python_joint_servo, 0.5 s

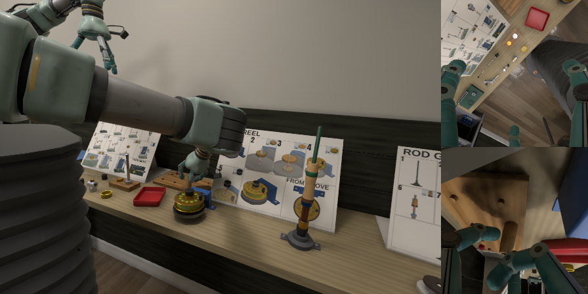R joints 75 16 -93 67 -97 64 39, 584 23 48, 2 50 -87, -97 20 10, 38, tips 0 -30 137, -18 -10 95, -26 15 147. L joints 131 50 -90 108 -109 142 -81, 373 258 457, 0 0 -100, 0 -100 0, 142, tips 0 82 147, 71 -41 147, -71 -41 147. Torso joints 349. Base. Camera 102 -532 378, 75 62 -24, 65 -76 5
right.servo_j([1.312, 0.285, -1.627, 1.169, -1.690, 1.113, 0.684])
right.gripper.move(0.038)
right.move_thumb(0.000, -0.030, 0.137)
right.move_index(-0.018, -0.010, 0.095)
right.move_middle(-0.026, 0.015, 0.147)
left.servo_j([2.289, 0.869, -1.577, 1.878, -1.911, 2.484, -1.417])
left.gripper.move(0.142)
left.move_thumb(0.000, 0.082, 0.147)
left.move_index(0.071, -0.041, 0.147)
left.move_middle(-0.071, -0.041, 0.147)
torso.move(0.349)
base.move(0.000, 0.000, 0.000)

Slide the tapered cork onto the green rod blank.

right.servo_j([1.301, 0.280, -1.627, 1.160, -1.692, 1.104, 0.680])
right.gripper.move(0.030)
right.move_thumb(0.000, -0.021, 0.136)
right.move_index(-0.018, -0.011, 0.095)
right.move_middle(-0.022, 0.013, 0.148)
